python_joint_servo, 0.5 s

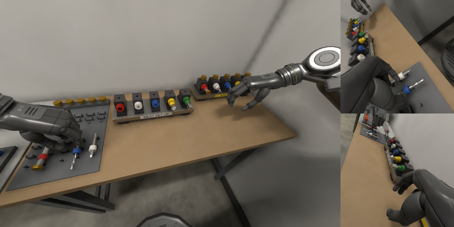R joints 93 84 -58 95 134 -81 -47, 457 -365 97, 0 27 -96, 44 86 25, 40, tips 15 19 125, 23 74 125, 6 75 125, -10 40 66, -21 39 60. L joints 110 64 -76 114 122 -76 -38, 429 189 59, 0 0 -100, -1 100 0, 16, tips 15 -25 124, 15 -69 126, 6 -43 74, -10 -40 66, -21 -39 60. Torso joints 119. Base. Head -15 31. Camera 216 -23 363, 66 -22 -72, -24 -97 7
right.servo_j([1.632, 1.465, -1.014, 1.654, 2.333, -1.406, -0.812])
right.gripper.move(0.040)
right.move_thumb(0.015, 0.019, 0.125)
right.move_index(0.023, 0.074, 0.125)
right.move_middle(0.006, 0.075, 0.125)
right.move_ring(-0.010, 0.040, 0.066)
right.move_little(-0.021, 0.039, 0.060)
left.servo_j([1.912, 1.122, -1.322, 1.995, 2.126, -1.321, -0.662])
left.gripper.move(0.016)
left.move_thumb(0.015, -0.025, 0.124)
left.move_index(0.015, -0.069, 0.126)
left.move_middle(0.006, -0.043, 0.074)
left.move_ring(-0.010, -0.040, 0.066)
left.move_little(-0.021, -0.039, 0.060)
torso.move(0.119)
base.move(0.000, 0.000, 0.000)
head.move(-0.256, 0.539)

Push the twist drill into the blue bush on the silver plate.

right.servo_j([1.634, 1.466, -1.012, 1.656, 2.333, -1.407, -0.809])
right.move_index(0.024, 0.074, 0.125)
right.move_ring(-0.009, 0.040, 0.066)
right.move_little(-0.021, 0.039, 0.059)
left.servo_j([1.915, 1.134, -1.378, 2.014, 2.104, -1.281, -0.681])
left.move_index(0.016, -0.068, 0.125)
left.move_little(-0.021, -0.039, 0.059)
